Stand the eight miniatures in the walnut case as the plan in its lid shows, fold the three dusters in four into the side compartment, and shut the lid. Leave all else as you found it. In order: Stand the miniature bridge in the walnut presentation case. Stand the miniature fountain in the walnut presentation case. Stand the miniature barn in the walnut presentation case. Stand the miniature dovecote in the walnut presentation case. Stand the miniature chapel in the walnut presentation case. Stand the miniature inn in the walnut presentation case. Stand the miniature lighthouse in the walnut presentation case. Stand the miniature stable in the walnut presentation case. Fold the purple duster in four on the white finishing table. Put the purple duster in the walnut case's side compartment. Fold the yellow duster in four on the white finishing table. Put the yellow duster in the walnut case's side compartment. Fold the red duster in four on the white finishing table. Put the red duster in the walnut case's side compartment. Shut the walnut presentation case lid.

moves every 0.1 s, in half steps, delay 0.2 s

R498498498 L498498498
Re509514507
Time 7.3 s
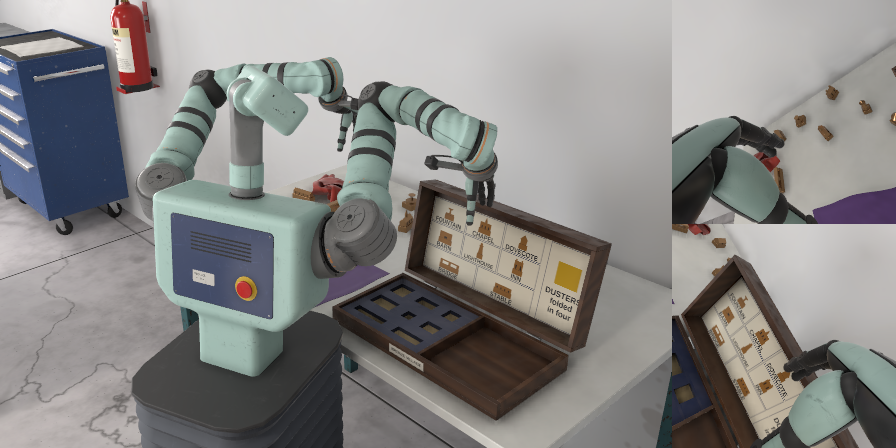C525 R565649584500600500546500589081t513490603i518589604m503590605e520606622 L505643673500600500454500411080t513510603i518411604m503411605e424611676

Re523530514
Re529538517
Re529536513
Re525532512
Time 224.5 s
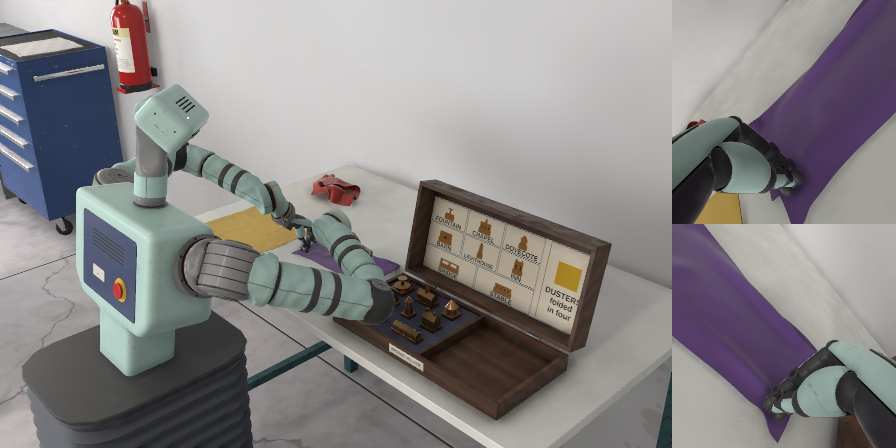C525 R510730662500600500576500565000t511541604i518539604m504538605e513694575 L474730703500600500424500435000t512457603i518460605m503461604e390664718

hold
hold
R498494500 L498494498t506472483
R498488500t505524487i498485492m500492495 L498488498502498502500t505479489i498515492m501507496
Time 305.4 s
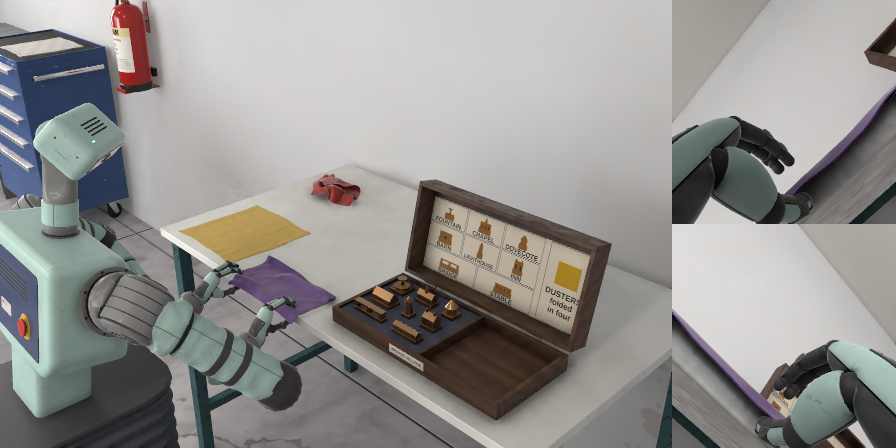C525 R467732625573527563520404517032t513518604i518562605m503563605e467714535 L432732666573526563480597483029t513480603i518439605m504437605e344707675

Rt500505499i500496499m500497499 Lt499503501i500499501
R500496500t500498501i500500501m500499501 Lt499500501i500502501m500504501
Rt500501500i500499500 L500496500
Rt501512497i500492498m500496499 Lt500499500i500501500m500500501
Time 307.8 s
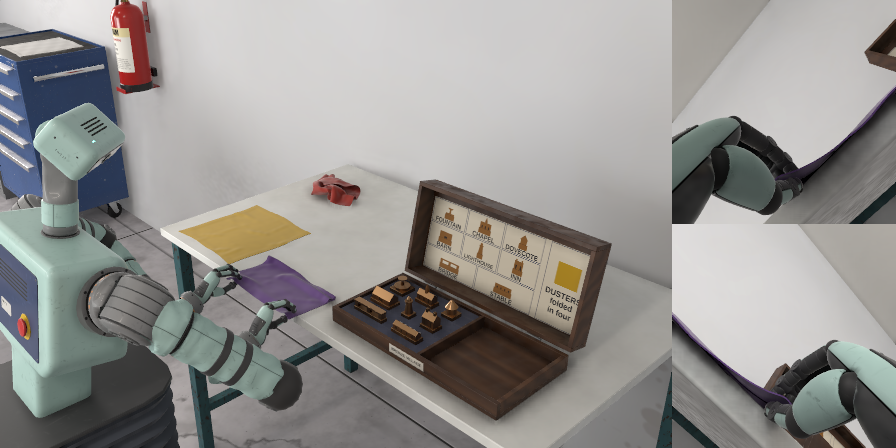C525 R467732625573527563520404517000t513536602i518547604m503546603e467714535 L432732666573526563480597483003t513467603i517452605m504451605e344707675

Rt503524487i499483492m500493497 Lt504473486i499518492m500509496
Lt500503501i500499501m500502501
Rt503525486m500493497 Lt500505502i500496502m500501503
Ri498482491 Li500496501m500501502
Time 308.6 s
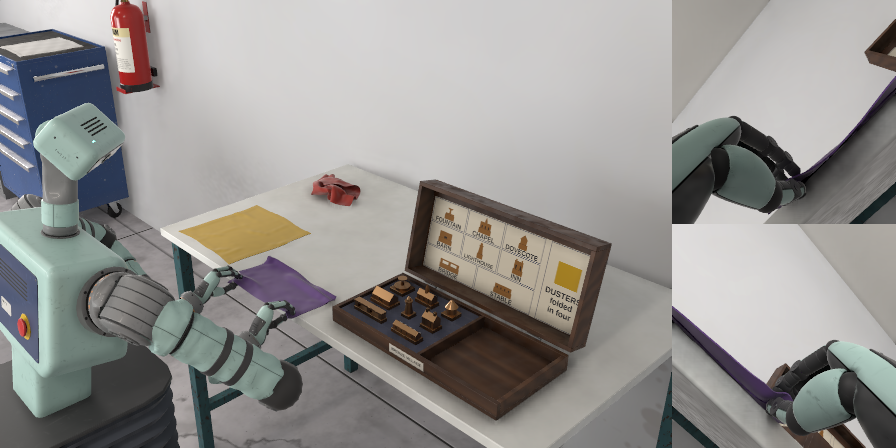C525 R467732625573527563520404517000t513537602i517546604m504542603e467714535 L432732666573526563480597483001t513468605i518451605m503458606e344707675

Lt502479492i499513495m501506496
Rt504526485m501494497 Lt504469484i499520491m501509493
Ri499481490 Lt504470482i499519490m501511493
Li499519490
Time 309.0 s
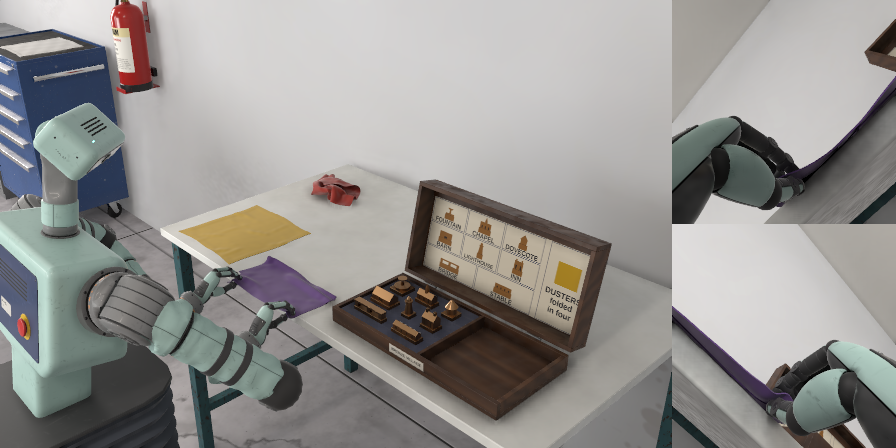C525 R467732625573527563520404517000t513537602i517546604m503542603e467714535 L432732666573526563480597483000t513465604i517454605m504459605e344707675

Rm500493497
L500496500t503473484
hold
Lt502475485
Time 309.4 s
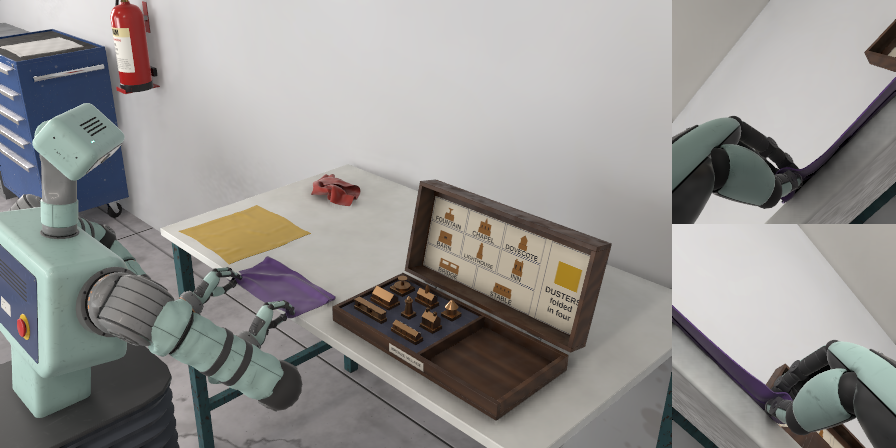C525 R467732625573527563520404517000t514537603i518546604m504542603e467714535 L432732666573526563480597483000t515460602i518454605m503463603e345707675

hold
hold
hold
hold
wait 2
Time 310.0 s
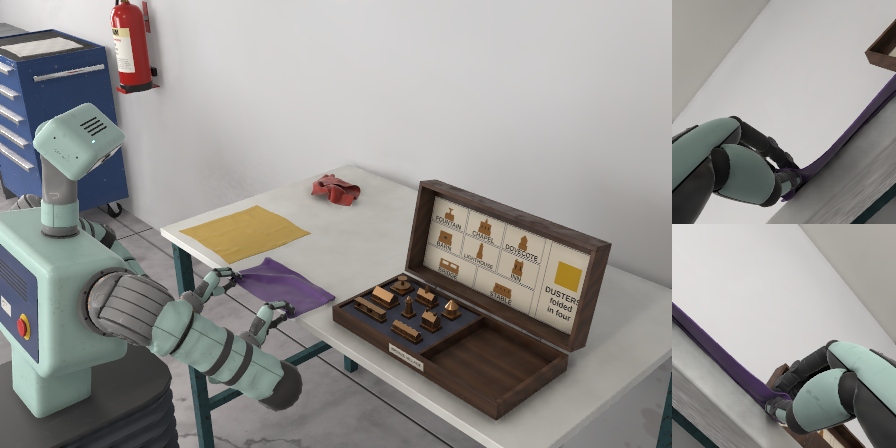C525 R467732625573527563520404517000t514537603i518546604m504542603e467714535 L432732666573526563480597483000t515460602i518453605m503463603e344707675

Li498521489
hold
hold
hold
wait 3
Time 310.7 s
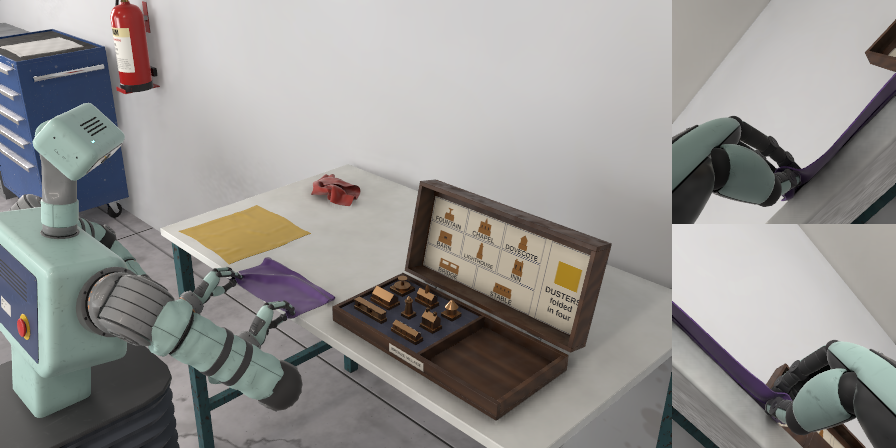C525 R467732625573527563520404517000t514537603i518546604m504542603e467714535 L432732666573526563480597483000t515459602i519453605m503462603e345707675

hold
hold
hold
hold
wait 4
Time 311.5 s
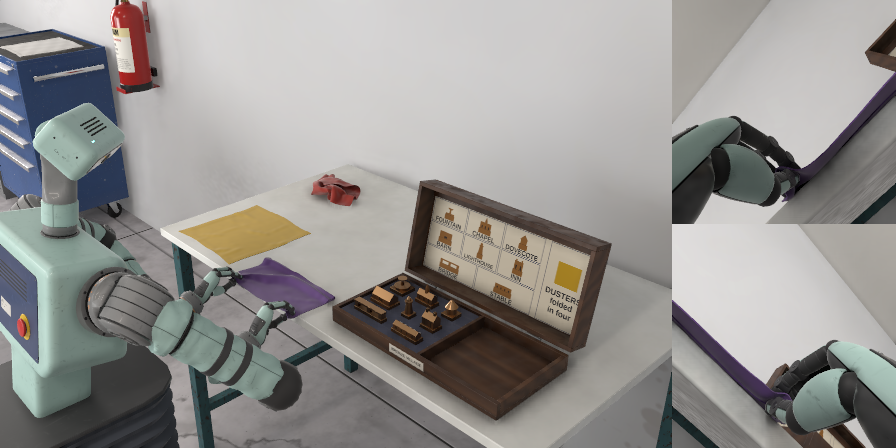C525 R467732625573527563520404517000t514537603i518546604m504542603e467714535 L432732666573526563480597483000t514458602i519453605m503462603e345707675

hold
hold
hold
hold
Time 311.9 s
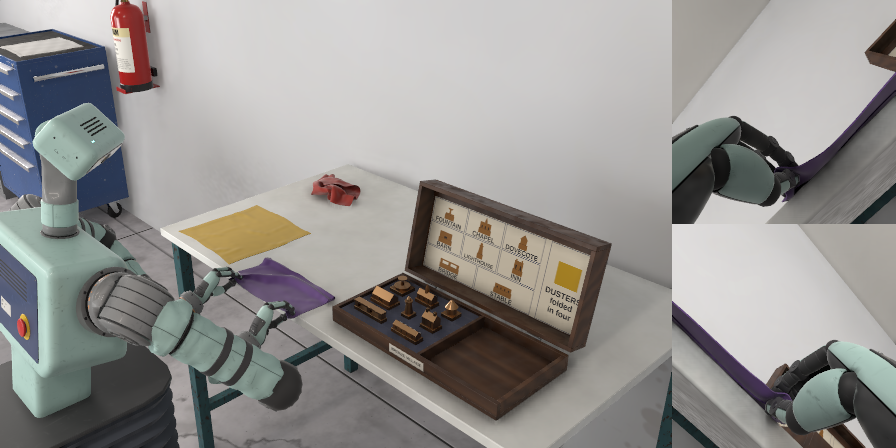C525 R467732625573527563520404517000t514537603i518546604m504542603e467714535 L432732666573526563480597483000t514459602i519453605m503462603e344707675

hold
hold
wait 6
R500492500498500502500 L502492500498502502500
R502484502496500504500 L502486502496502504500
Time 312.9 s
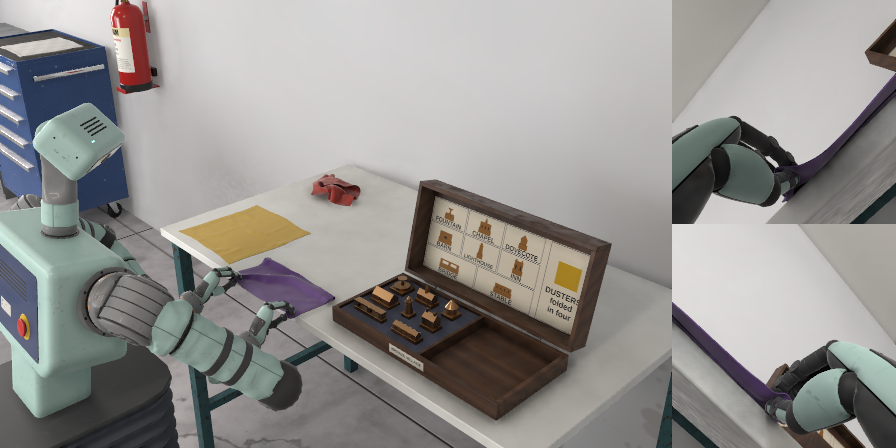C525 R467732625573527563520404517000t514537603i518546604m504542603e467714535 L432732666573526563480597483000t514458602i519453605m503461604e344707675

R504476504493500507500 L504478504493500507500
R508470505491500511500 L507470507491500511500
R511466509489500513500 L511466509489500515500
R515466513486500517500 L515464515486500517500
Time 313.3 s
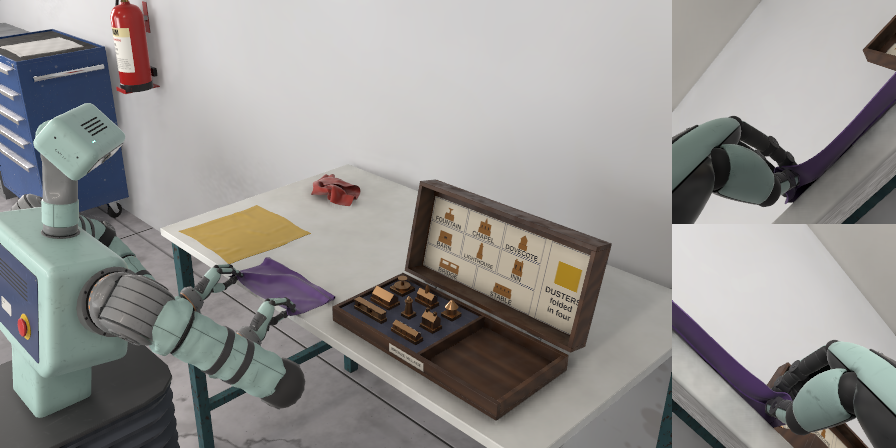C525 R468729626572532562524405521000t514537603i518546604m504542603e470711535 L433729667572532561476595479000t514458601i519453605m503462603e344703678

R518464518484500519500e523464510 L518462518484500519500e508452523
R518464520484500519500e523462512 L520464518484500519500e510450521
R518464518484500519500i498481490e519464512 L520464518484500519500e508452519
R520464518482500518500e519466512 L520464518482500518500e509452517
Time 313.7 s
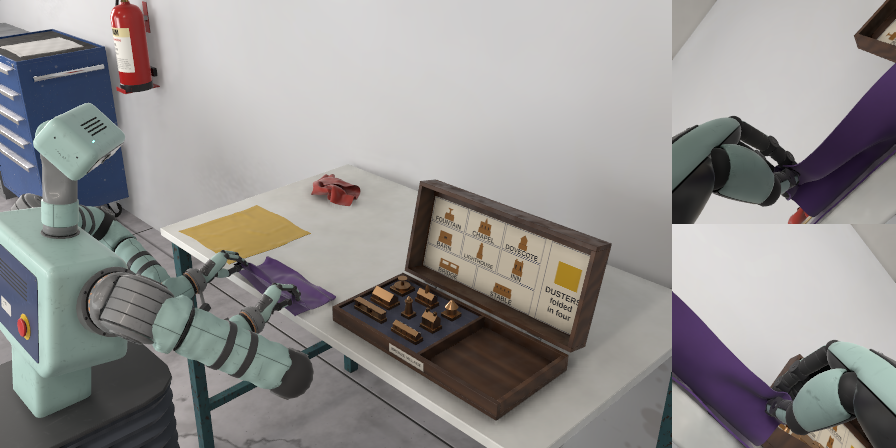C525 R472722629567548557536412531000t514537603i518546604m504542603e474704536 L437722671567548557463588469000t514458601i519453605m503462603e345693683

R520466520482500518500e517464514 L520466518482500518500e509450515
R520468520484500521500e515464515 L520468520484500521500
R522468520484500521500 L522468520482500520500
R524468522482500520500 L524470522482500520500
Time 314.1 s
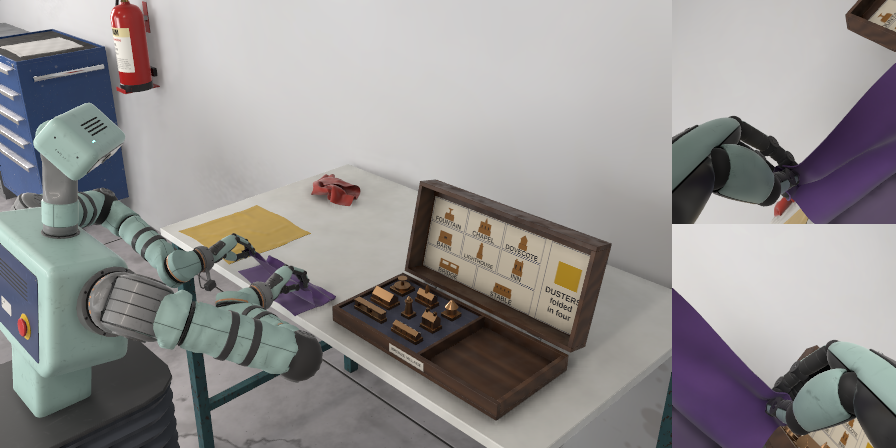C525 R476716634559564550548423542000t514537603i518546604m504542603e478696538 L441716675559564550452577458000t514458601i519453605m503462603e347682686

R524468522482500520500 L524468522482500520500
R524470522482500520500 L524470522482500520500
R524470522482500520500e510456523 L524470522482500520500e518446504
R524470522482500520500e510454525 L524470520482500520500
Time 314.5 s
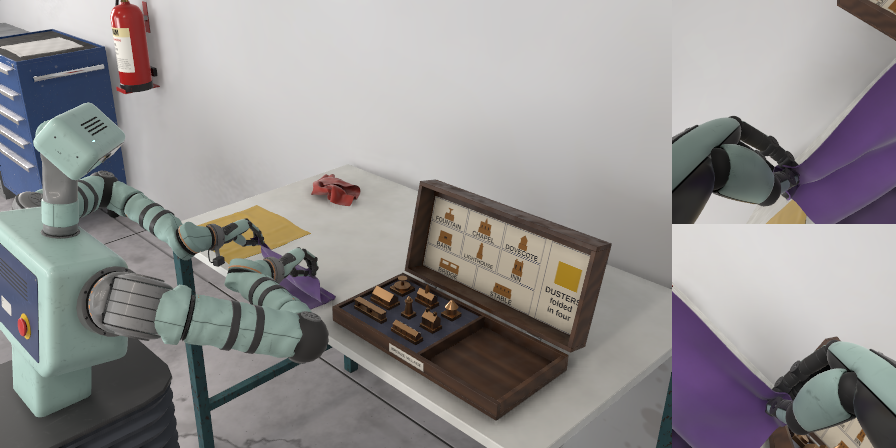C525 R481710639547578540559438551000t514537603i518546604m504542603e480688542 L446711680547578540441562449000t514458601i519453605m503462603e349672688

R526474522482500520500e506458525 L526472522482500520500
R526476524482500520500e502462526 L526476524484500521500
R528480525484500519500e498466528 L528480525484500521500
R528486525484500519500e495470530 L528486525484500519500
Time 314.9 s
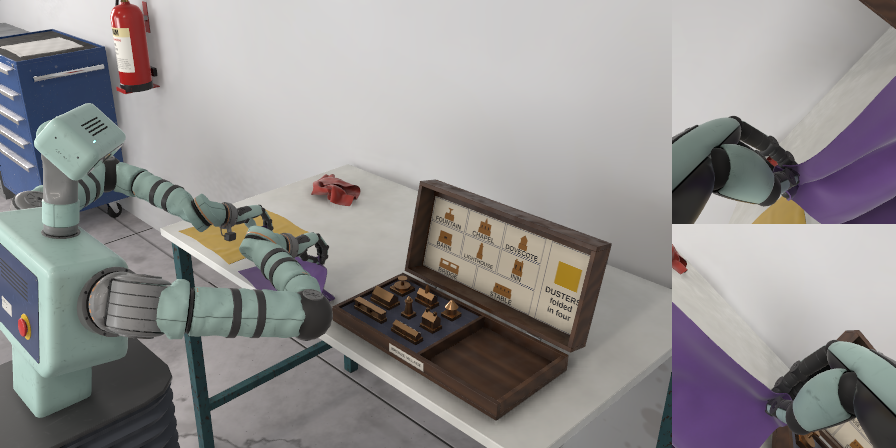C525 R487706644534590529568455558000t514537603i518546604m504542603e482679548 L452706685534589529432545442000t514458601i519453605m503462603e354662687

R526488524486500517500 L526488524484500517500
R522490522489500515500 L524490522487500515500
R518492518491500513500 L520492518491500511500
R517492514491500509500 L515492513491500509500
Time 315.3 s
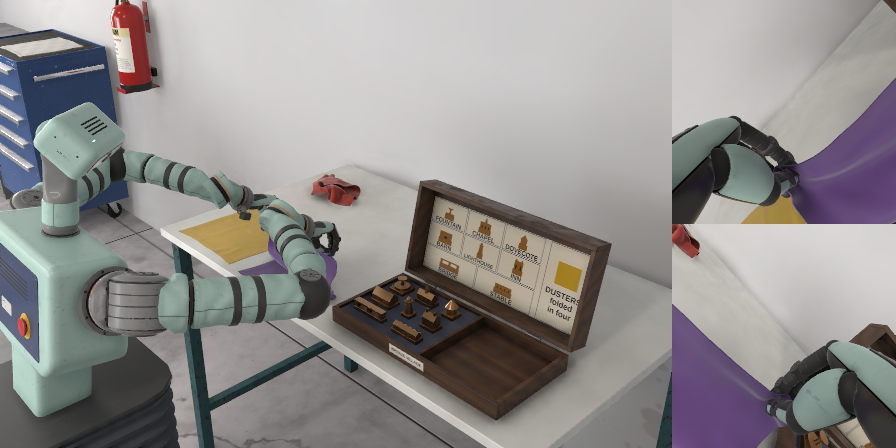C525 R492704650521596518573472563000t514537603i518546604m504541603e481673554 L458704690521596518427527437000t514458601i519453605m503462603e360657685

R511494509493500507500 L511492509493500507500
R507494507 L507494507495500506500
R504496502498500502500
R500496498 L500496498
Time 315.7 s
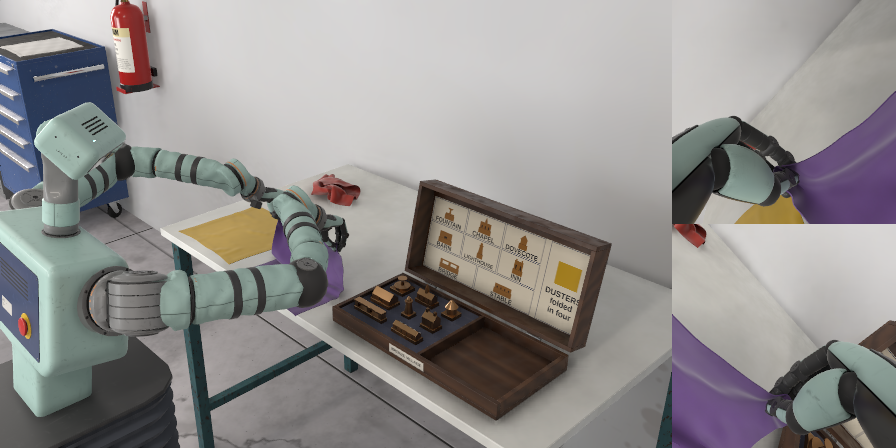C525 R496703653514598512575482564000t514537603i518546604m504541603e479671558 L461703693514598512425518436000t514458601i519453605m503462603e364656684

L498496498
hold
hold
hold
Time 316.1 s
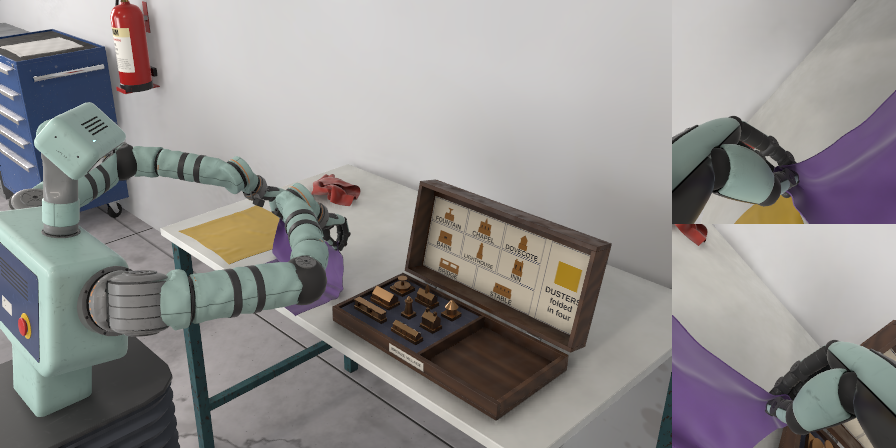C525 R496703653514598511575482564000t514537603i518546604m504541603e479671558 L462703693514598511425518436000t514457601i519453605m503462603e364656684

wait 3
R496492498500500502500 L498492498
R496488496498500502500 L496486498498500504500
R496482496496500504500 L494480495495500506500
R495476493495500508500 L494476495495500506500
R493472493493500507500 L494470495493500507500
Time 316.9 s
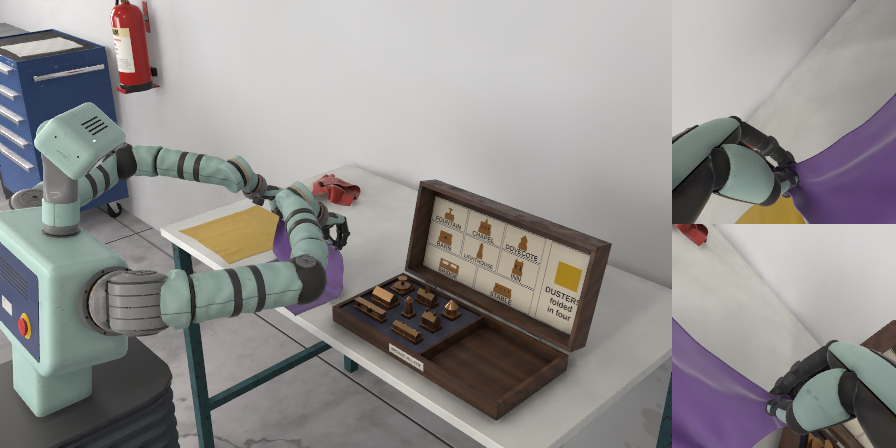C525 R496702653512599510575484564000t514537603i518546604m504541603e479670558 L461702693512599510425515436000t514458601i519453605m503462603e364655684

R493472493493500507500 L495468493493500509500
R493472493493500509500 L495468493493500509500
R493472491493500509500 L495470493493500509500
R493476493493500507500 L495474493493502507500
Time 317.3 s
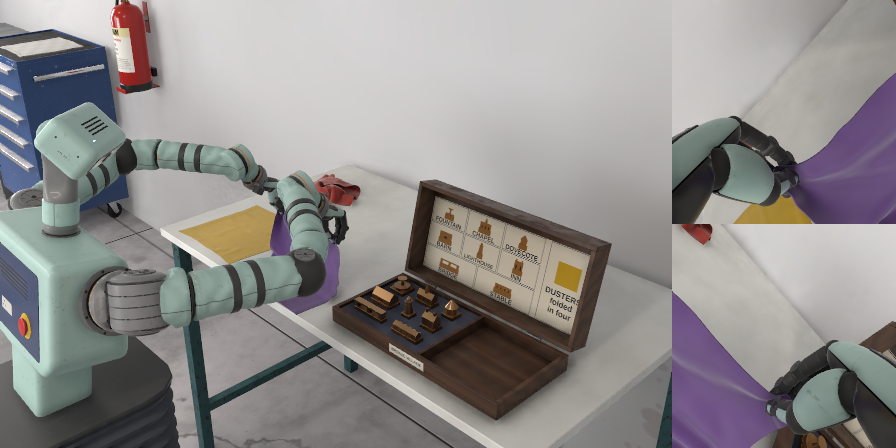C525 R495697651506600505576492565000t514538603i518546604m504541603e479666560 L460696692506600505424508435000t514458601i519453605m503462603e365651683

R494480495495500506500 L494478495495500506500
R494484495498500504500 L494484497498500504500
R496488496498500502500 L496488498498500504500
R498492496 L498490498
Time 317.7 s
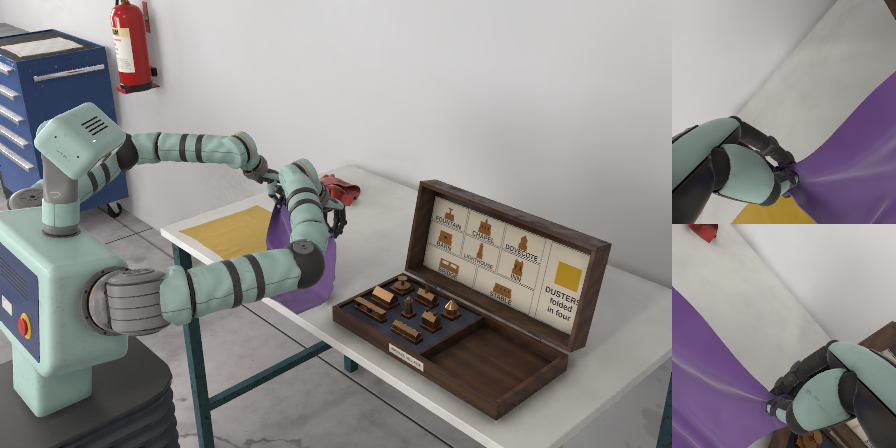C525 R493693651501600501576498565000t514538603i518546604m504541603e478663561 L459692692501600501424501435000t514458601i519453605m503462603e366648682

hold
hold
hold
hold
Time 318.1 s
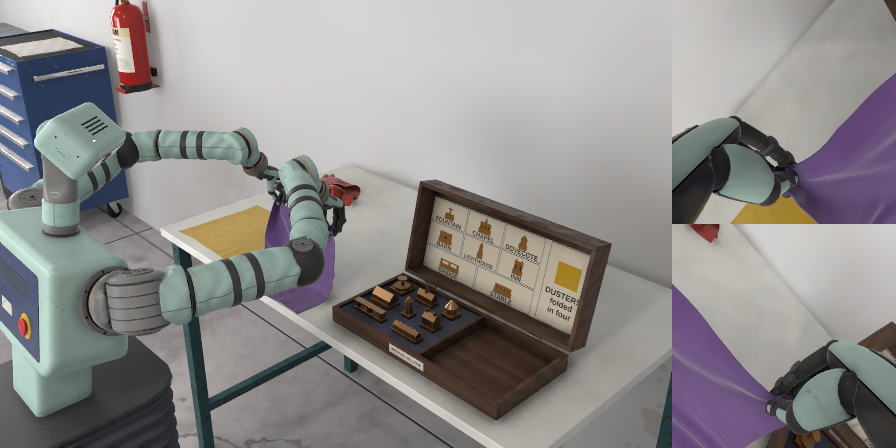C525 R493692650501600500576499565000t514538603i518546604m504541603e478663561 L459691691500600500424500435000t514458601i519453605m503462603e366648682

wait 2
R500500500 L500502500500500498500
R502504502 L502506502
R504508504502500498500 L504510504502500498500
R506512505 L507514507504500496500
R505516507502500496500 L509520509505500494500
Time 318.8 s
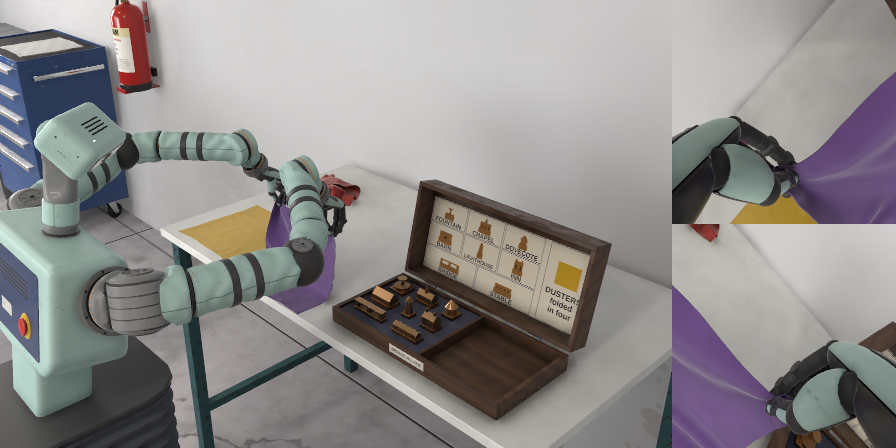C525 R494693651501600501576499565000t514538603i518546604m504541603e478664561 L460692692501600500424501435000t514458601i519453605m503462603e366649682

R507520509504498496500 L509524511505500494500
R507522511507498495500 L509526511505500494500
R507524509507500493500 L509526509507500493500
R505526507507500493500 L505528507507500491500
